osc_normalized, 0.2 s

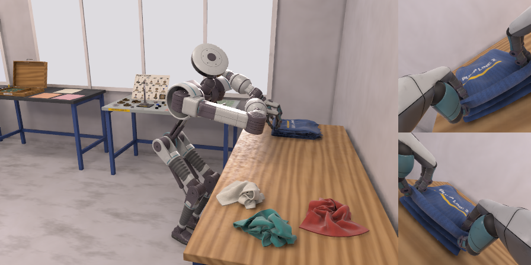R 473 406 872, 22 14 -97, 82 51 26, 8, tips 24 40 152, 30 68 155, 5 69 154. L 401 601 877, 24 9 -97, -90 -35 -25, 8, tips 19 -41 152, 30 -68 155, 6 -70 154. Base. Camera 1344 -1816 1587, -54 78 -31, 82 57 0

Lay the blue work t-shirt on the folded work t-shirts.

[-0.019, -0.001, 0.012, 0.000, 0.000, 0.000, 0.30, -0.008, -0.058, 0.008, -0.001, 0.067, 0.001, 0.010, 0.069, 0.001, -0.020, -0.006, 0.014, 0.000, 0.000, 0.000, 0.31, 0.000, 0.061, 0.007, 0.000, -0.065, -0.001, -0.002, -0.075, 0.000, 0.000, 0.000, 0.000]
